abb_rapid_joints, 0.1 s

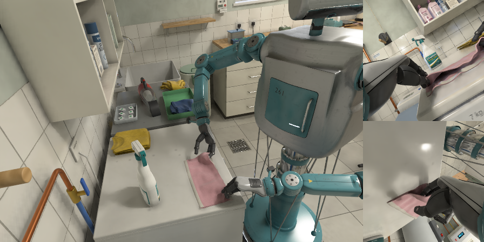R joints 46 64 -80 112 81 -23 -145, 424 -183 890, 81 46 -37, -58 50 -65, 27, tips 16 26 125, 21 68 125, 4 68 125. L joints 9 26 -43 99 -46 -11 80, 464 43 880, 52 -47 -71, -69 25 -67, 0, tips 18 -46 125, 23 -54 127, 5 -40 122. Torso joints 376. Base. Camera 821 461 1555, -38 -76 -53, -86 50 -10
T_ROB_R: MoveAbsJ [46.1,64.2,-80.1,112.4,81.0,-23.3,-145.2], vmax, fine, tool0;
T_ROB_R: g_MoveTo 26.7;
T_ROB_R: Set_thumb [15.7,26.0,124.7];
T_ROB_R: Set_index [21.1,67.8,125.2];
T_ROB_R: Set_middle [4.0,67.6,125.1];
T_ROB_L: MoveAbsJ [8.8,25.8,-43.2,99.4,-45.7,-11.1,80.4], vmax, fine, tool0;
T_ROB_L: g_MoveTo 0.0;
T_ROB_L: Set_thumb [17.5,-46.1,124.8];
T_ROB_L: Set_index [22.7,-54.3,126.8];
T_ROB_L: Set_middle [4.7,-40.2,121.9];
Set_torso [375.9];
Set_base [0.0,0.0,0.0];

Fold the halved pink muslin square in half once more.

T_ROB_R: MoveAbsJ [45.9,64.6,-80.1,113.0,80.3,-23.2,-144.6], vmax, fine, tool0;
T_ROB_R: g_MoveTo 26.4;
T_ROB_R: Set_thumb [15.4,25.5,124.5];
T_ROB_R: Set_index [21.1,67.6,125.1];
T_ROB_R: Set_middle [4.0,67.9,124.9];
T_ROB_L: MoveAbsJ [8.7,25.7,-43.1,99.4,-45.8,-11.0,80.4], vmax, fine, tool0;
T_ROB_L: Set_thumb [19.8,-79.2,107.9];
T_ROB_L: Set_index [18.0,-26.7,113.9];
T_ROB_L: Set_middle [4.8,-36.6,119.3];
Set_base [-0.1,-0.3,0.0];
